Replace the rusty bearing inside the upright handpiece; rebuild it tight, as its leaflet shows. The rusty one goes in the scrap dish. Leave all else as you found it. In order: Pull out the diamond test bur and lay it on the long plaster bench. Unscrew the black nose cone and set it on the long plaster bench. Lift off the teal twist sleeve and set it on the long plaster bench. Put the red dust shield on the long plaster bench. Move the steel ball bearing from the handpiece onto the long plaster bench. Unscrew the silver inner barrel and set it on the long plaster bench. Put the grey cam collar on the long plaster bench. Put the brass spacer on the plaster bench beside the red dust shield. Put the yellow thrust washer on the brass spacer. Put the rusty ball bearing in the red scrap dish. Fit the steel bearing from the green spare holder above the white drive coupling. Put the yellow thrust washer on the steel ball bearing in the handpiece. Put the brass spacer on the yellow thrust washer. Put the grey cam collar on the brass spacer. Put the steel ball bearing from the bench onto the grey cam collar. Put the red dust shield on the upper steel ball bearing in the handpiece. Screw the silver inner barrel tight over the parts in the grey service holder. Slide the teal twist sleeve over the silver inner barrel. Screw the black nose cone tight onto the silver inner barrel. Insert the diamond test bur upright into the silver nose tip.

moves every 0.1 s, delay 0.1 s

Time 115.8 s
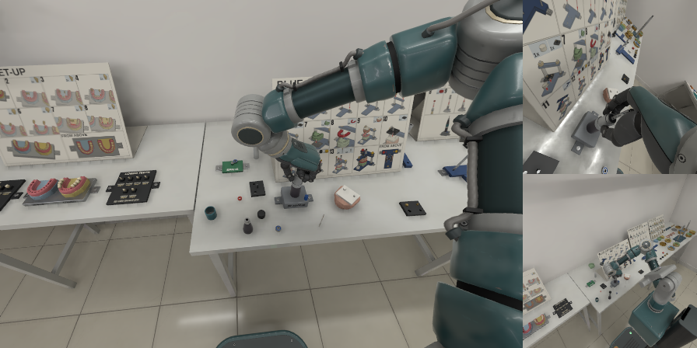C549 R523603335505600501599495514016t515530624i524562625m506562625r490540564l479539557e562517307 E494549

Ri499492498r500500497
Rr500500497
Rt501511497m500493497r500500497l500500498
Rt501513496i499491497m500492496l500500498
Rt501515496i498490497m500491496r500501497l500500498
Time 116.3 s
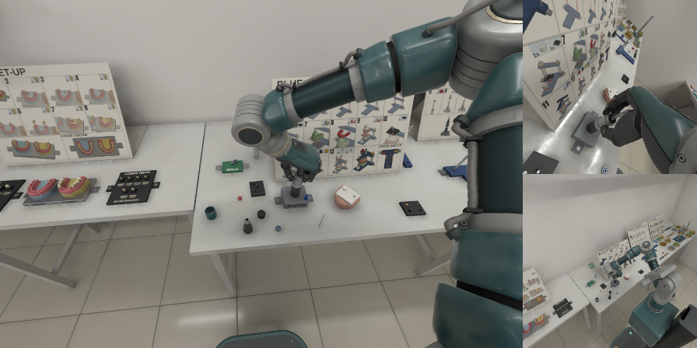C549 R523603335505600501599495514016t515530624i524561626m506561626r490540560l479540554e562517307 E494549

Rl500501498
R499499499500493500500
R499499499500482500500r499501499e506494495
R499499499500468500500
R499499499500456500500
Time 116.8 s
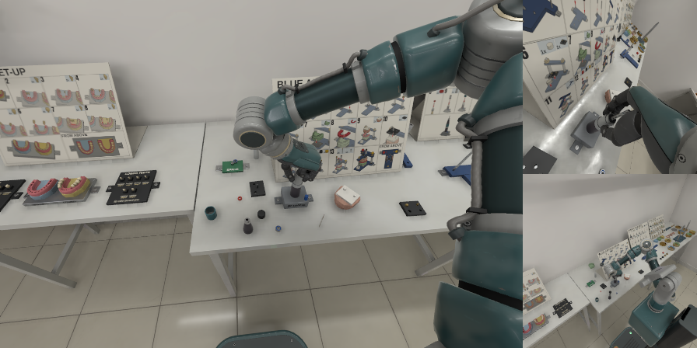C549 R523603335505600501596495526016t515530624i523561626m506561625r490541557l479541551e563516306 E494549

R499499499500448500500r500501499l500501499e547514486
R499499499501446500500e559525481
R499499498501446501500e564531473
R499499498501446500500
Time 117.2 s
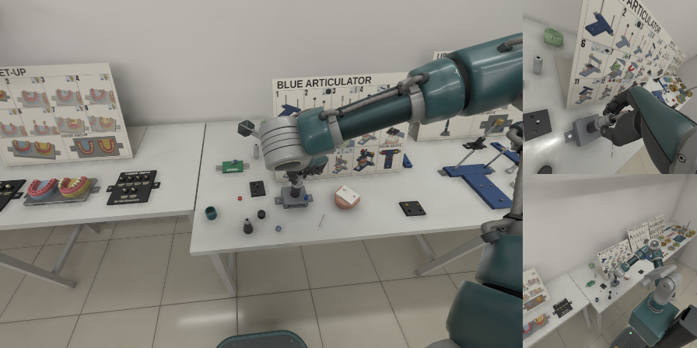C549 R523603335503600504555495583016t515530624i523561626m506561625r490542556l478542551e581520300 E494549

R499499498500447500500
R499499498500449500500
R500500498500453500500
R500500498500459501500
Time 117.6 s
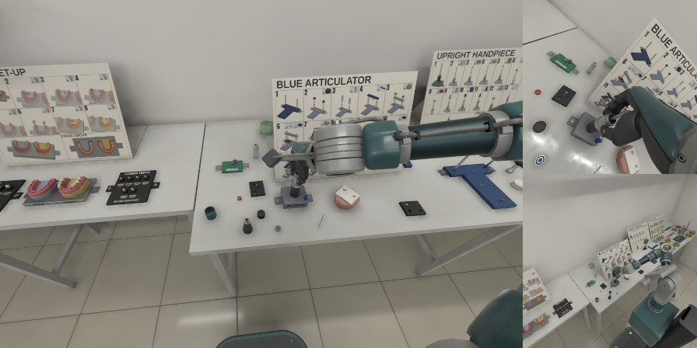C549 R523603335500600504481496598016t515530624i523561626m506561625r490542556l478542550e603531284 E494549

R500500498500465501500e513504481
R500500498500468501500
R500500499500469500500e507511494
R500500499499469500500e508524499
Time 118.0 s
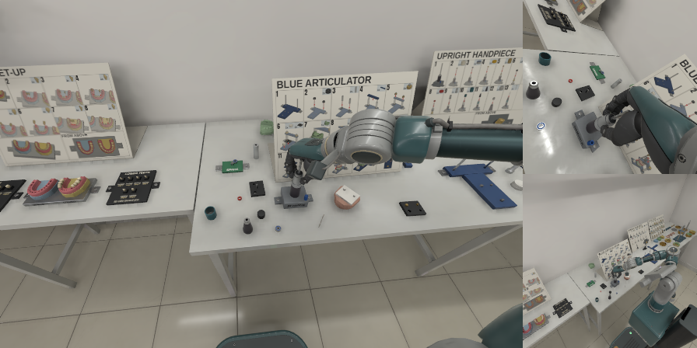C549 R523603335497600504428495569016t515530624i523561626m506561625r490542556l478542550e611535276 E494549

R500500499499469500500
R500500499499467500500
R500500499499464500500
R500500499499461500500
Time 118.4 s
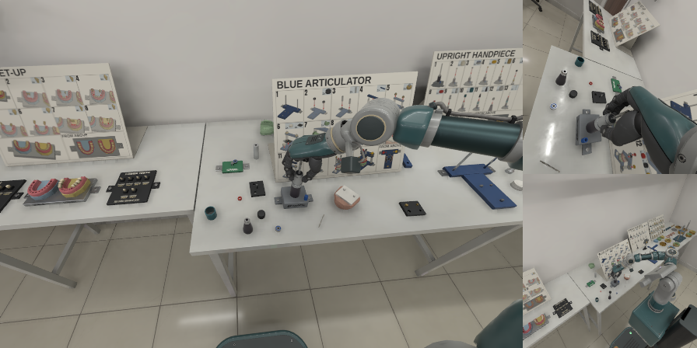C549 R523604335496600502404496528016t515530624i523561626m506561625r490542556l478542550e610542280 E494549

R499500499499455500500
R499500499499449500500
R499500499499446500500e467504538
R499500499499445500500
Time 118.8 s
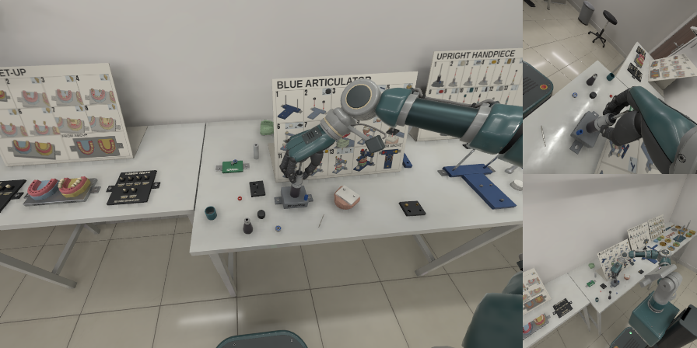C549 R523604335496600499405496470016t515530624i523561626m506561625r490542556l478542550e603545289 E494549

R499499499499445499500e458501537
R499499499499446499500
R499500499500446499500e458498528
R499500499500446499500t500513496i499492497m500493497r500501500
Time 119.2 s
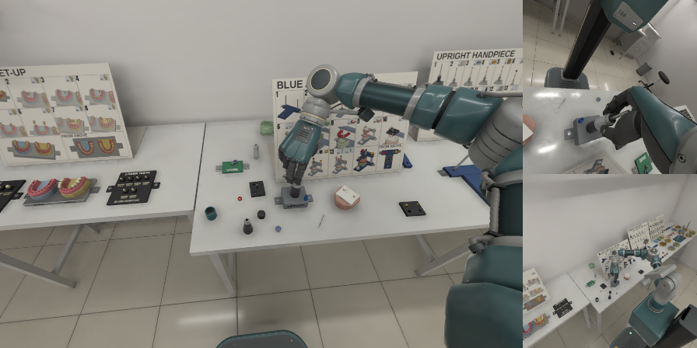C549 R523604335497600496455495411016t515530624i523561626m506561625r490542556l478542550e587546304 E494549

R499499499500454498500t500505499i500496499m500497499e467496517
R499499499500465499500t500499500i500501500m500501500r500499500e475487510
R499499499500489499500t500499500m500501500r500499500
R500500499500514499500t500498500i499502500m500502500e504494497
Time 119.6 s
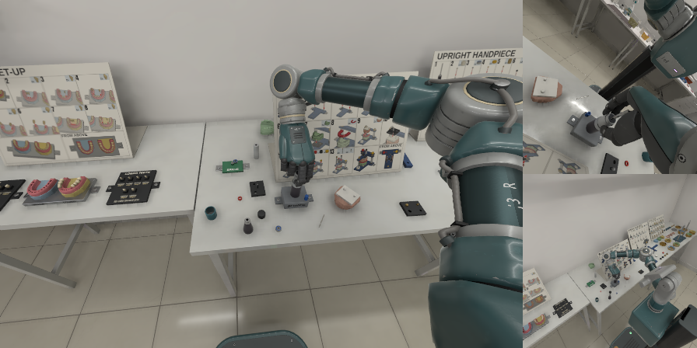C549 R523603335501600495521495402017t515529624i524562626m506562626r490543556l478542550e574542311 E494549

R500500500500535500500t500498500i499502500m500502500
R500499499501547500500t500496500i500505500m500505500
R500500498500553500500t500496500i500507499m500507499r500498503l500500503
R500499498500554501500t500498500i500505499m500505499r500499506l500498503
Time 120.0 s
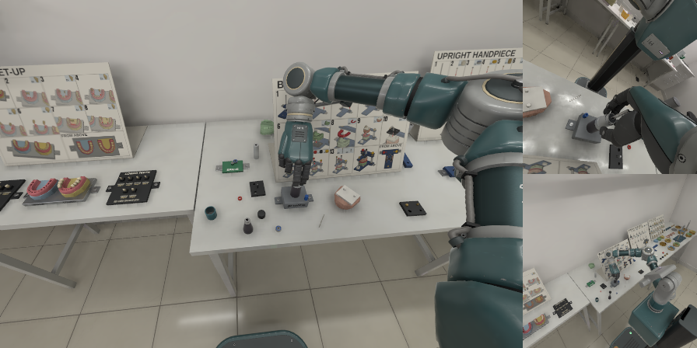C549 R523603335499600495470496405025t515526624i523566626m506566626r490542556l478542550e585543305 E494549

R499499498500555501500i500502500m500502500r500499505l501498506e542501468
R499499498501555501500l500499503
R499499498501554501500r500500502l501498503
R500499498500554501500r500500502l501499503e533496461
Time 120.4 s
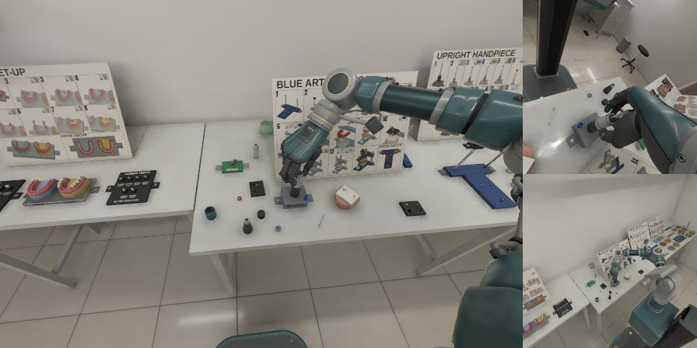C549 R523603335496600498410496456030t515524624i523570626m506569625r490541562l478540556e602543290 E494549

R499498499501550501500
R498498499501544500500r500500502l500500502
R498499498501540500500r500500502
R499500498501536501500r500500502l500500501
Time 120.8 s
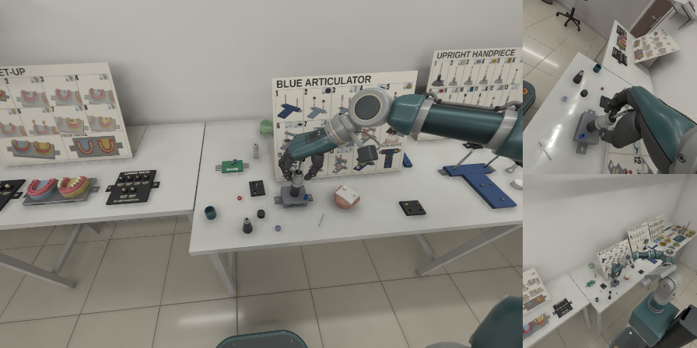C549 R523603335497600501403496525030t515524624i523569626m506569625r490540564l479539559e610539279 E494549

R499499498501533501500
R498499498500532500500e503499495
R498499498500533500500e501505500
R499500499500535500500
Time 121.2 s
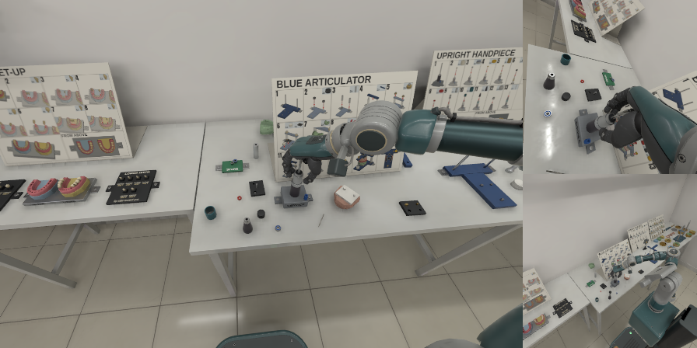C549 R523603335497600503423496563030t515524624i523569626m506569625r490540566l479539559e611538276 E494549

R499499500501536500500
R498498500501540500500
R497499500501544500500
R497499500500548500500
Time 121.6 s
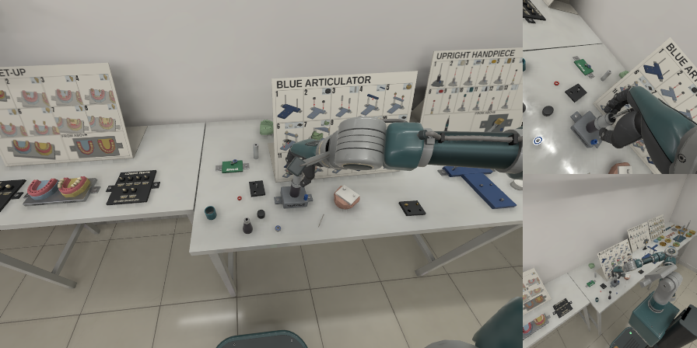C549 R523603335499600504466495594030t515524624i523569626m506569625r490540566l479539559e608538281 E494549

R498499500500551500500e456484542
R498500500500553499500
R499500499500554499500e448491538
R499500499499555499500t500501500i500498500m500499500e450493531
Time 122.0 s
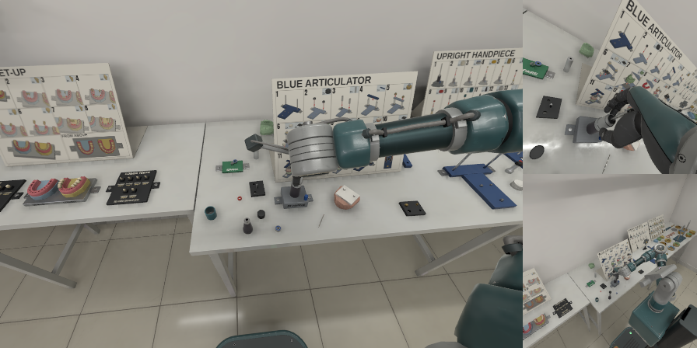C549 R523603336501600505538495592030t515524624i523569626m506569625r490540566l479539559e591533298 E494549

R499500499499555499500t500505499i500496499m500497499e451485523
R498500498499550499500t500502500i500497500m500498500e456481515
R499499498500540499500t500504500i500494500m500495500e465479507
R500499499500528499500t500503500
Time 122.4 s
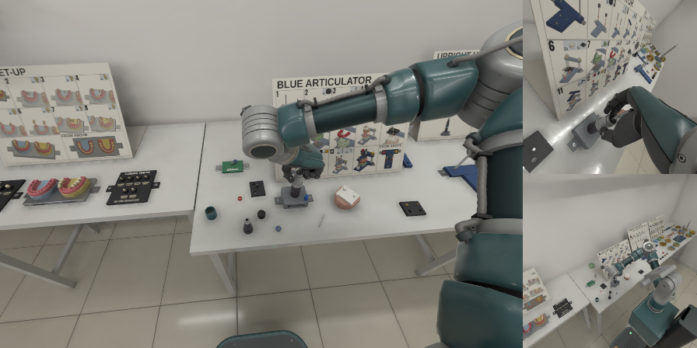C549 R523603335505600502595495532024t515527624i523566625m506567625r490540566l479539559e568525308 E494549

R499498499499513500500t500504500i500494500m500495500e491495501
Rt500501500i500494500m500495500
R499499499500500500500t500502499i500497499m500498499
R499500499t501509498i499495498m500496498r500500498l500500498
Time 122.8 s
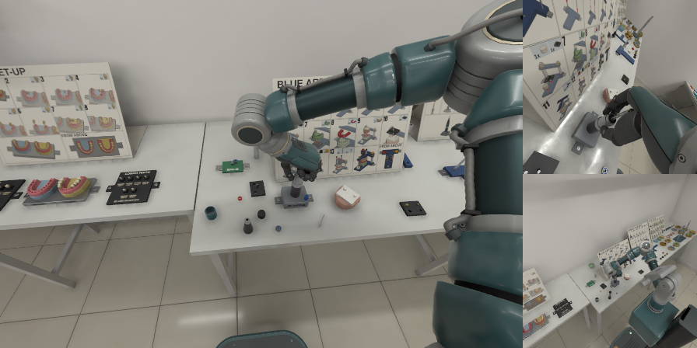C549 R523603335505600501599495515019t515528625i524562626m506563626r490540566l479539559e566523308 E494549

Rt502516495i499493496m499494496r500500497
Rt502517495i499492497m499493497l501500497
Rt502517495i498491497m500492497r500500497
R499499499500495500500r500500497l501501497
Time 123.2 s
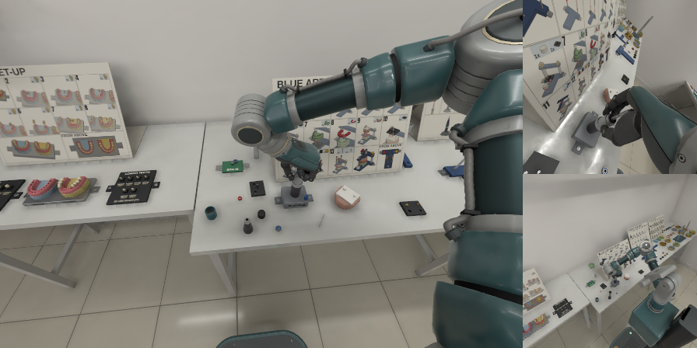C549 R523603335505600501599494515016t515530624i524561625m506562625r490540563l479539557e566523308 E494549

R499499499500483500500
R499500499500469500500t501513496m500493497r500500497l500500498
R500500498500457500500t500510497i499492498m499494498l500500498e525493486
R500500498500450500500r500501497l500500498
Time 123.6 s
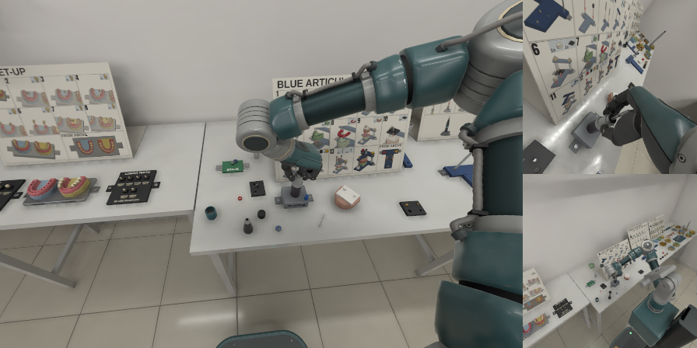C549 R523603335505600502592495538016t516531624i523562625m507562625r490540560l479540554e569522307 E494549

R499500498500447500500t500512497l500501498
R499500498500446500500t500514496
R500500498500446500500t500516495i499491497m500493497r499501499l500501499e559523465
R500500499500447500500i499490497r499501499l500501499
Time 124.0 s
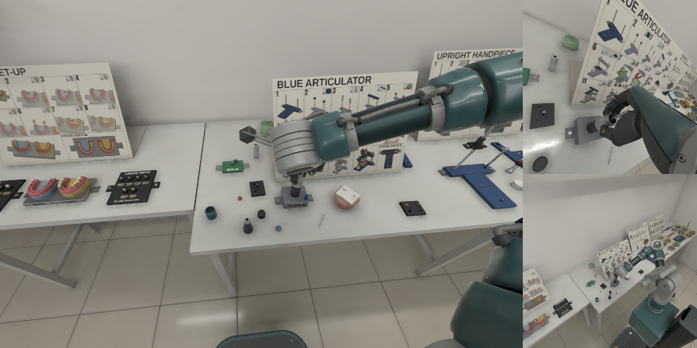C549 R523603335502600504530495595016t516530624i524562626m506562625r490541557l479540552e593526293 E494549

R500500499500449500500
R500500499500452501500t500516495r500501499l500501499e537518462
R500500499500459501500
R500500499500465501500
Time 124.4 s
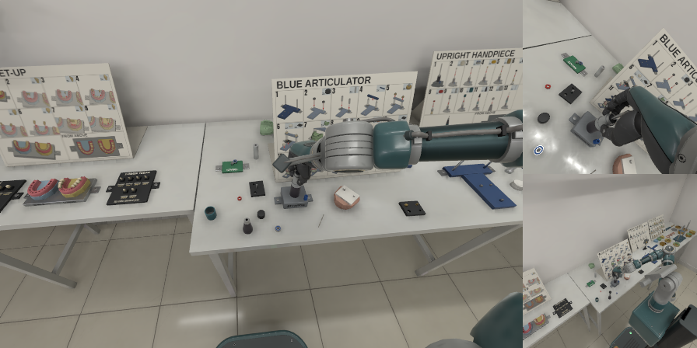C549 R523604335500600504466496594015t516531624i524561626m506562625r490542556l478541551e606532282 E494549

R500500499500467501500
R500500500500468501500e507510493
R500500500500469500500e506517498
R500500500500470500500e504523503
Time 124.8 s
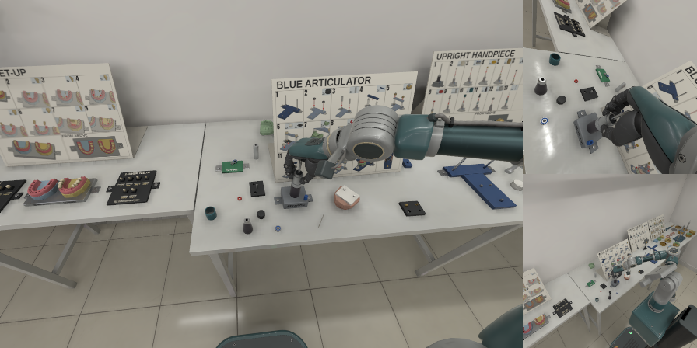C549 R523603335497600503421496561015t516531624i524561626m506562625r490543556l478542551e611537277 E494549

R500500500500468500500
R500500500500463500500
R499500500500460500500
R499500500500456500500
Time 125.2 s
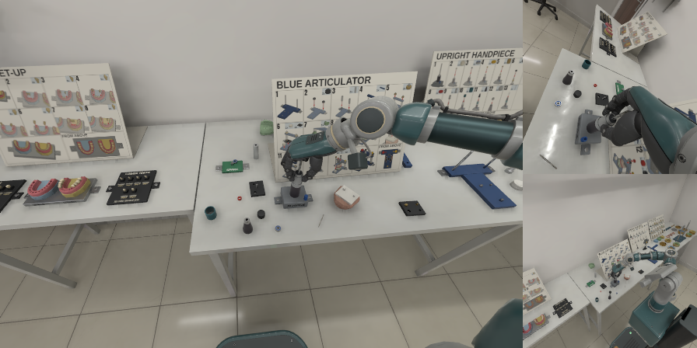C549 R523603335496600501401496515015t516531624i524561626m506562625r490543556l478542551e609544282 E494549

R499500500500450500500e474504534
R499500500500446500500
R499500500500445499500
R498500500500445499500e458500537
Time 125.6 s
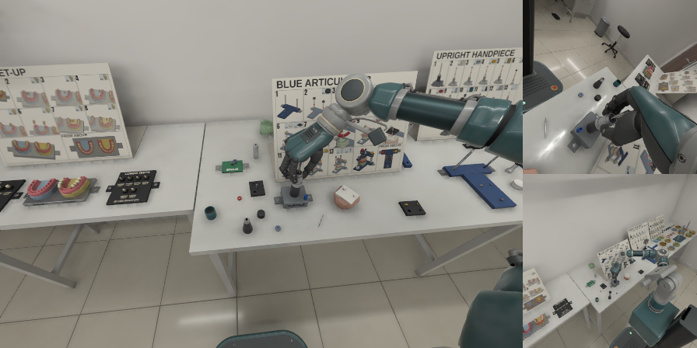C549 R523603335495600498411495454015t516531624i524561626m506562625r490543556l478542551e600545293 E494549

R498500500500445499500
R498500499500445498500e457498529
R498500499500446498500t499514496i498491497m500494498
R498500499500452498500t499506498i499496499m500497499e466497518
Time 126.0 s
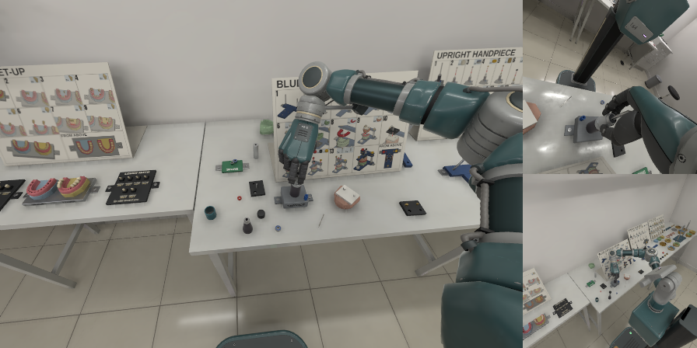C549 R523603335498600495472495404015t516531624i525561626m506562625r490543556l478542551e583545306 E494549

R498500499500463498500t500499500i500501500m500501500e472489512
R499500499500485498500i500501500
R499500499500511499500t499499500i500502500m500502500e502494498
R501500499501532499500t499498500m500503500
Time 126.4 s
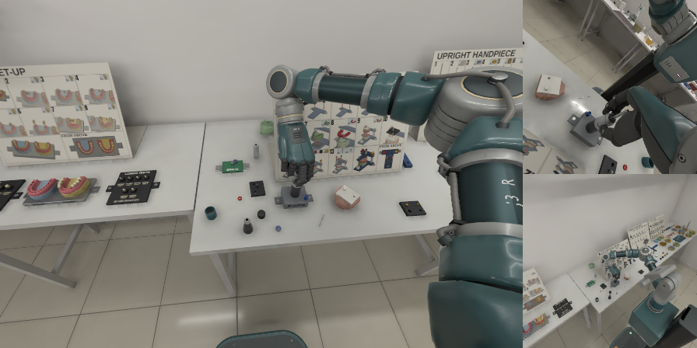C549 R523603335501600494519494402019t517529624i525563626m506563625r490543556l478542551e574541310 E494549

R501499499501546499500t499496500i500503500m500504500
R501500499500552500500t499495500i499507499m500505500r500500503l500498504
R500499499500554500500t499497500i499505499r500499504l500499503
R500499498500554500500t499499500r500498507l501498506e542503469
